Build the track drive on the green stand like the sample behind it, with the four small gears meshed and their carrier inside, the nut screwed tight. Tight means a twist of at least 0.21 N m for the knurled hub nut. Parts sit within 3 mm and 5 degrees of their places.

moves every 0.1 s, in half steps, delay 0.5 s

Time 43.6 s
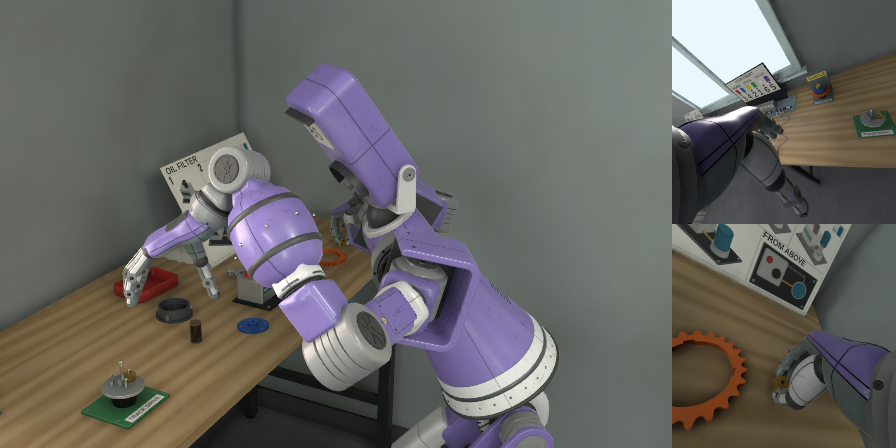C522 R507734809500600500430500572017t515530624i524562626m506562625r490541562e564682730 L443643532500600500600500507096t515512623i521394624m504394625r487393622e508645496

R476410457499480497500e506478500
R462432430498478499500
R452464411498478499500
R448486401499478502500
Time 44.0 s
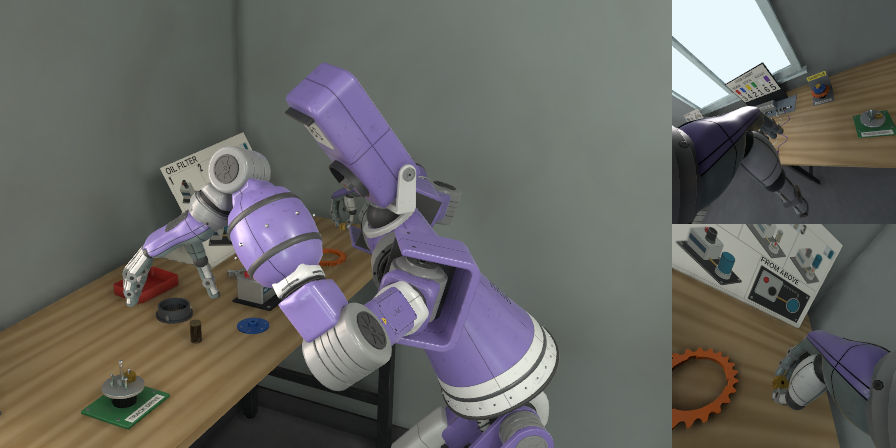C522 R507719809500600500426500567017t515530624i524562625m506562625r490541559e565676731 L443643532500600500600500507096t515512623i521394624m504394625r487393622e508645496

R447500398499478502500
R446502396497478501500e512512490
R447502398498478499500e504510495
R446500396498478499500e498508499
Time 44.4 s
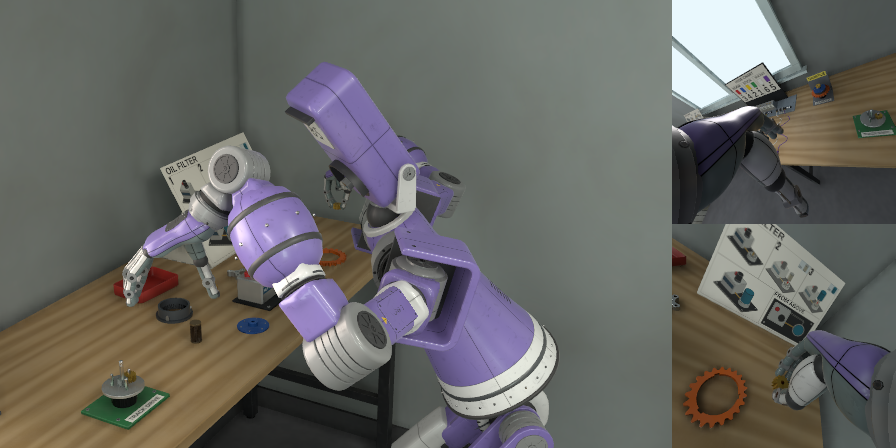C522 R501702798501600500417500556017t515530624i524562625m506562625r490542556e567671731 L443643532500600500600500507096t515512623i521394624m504394625r487393622e508645496

R446502396497478501500
R447502398497480501500
R445500398497478501500e483496511
R444500400498478499500e477500515
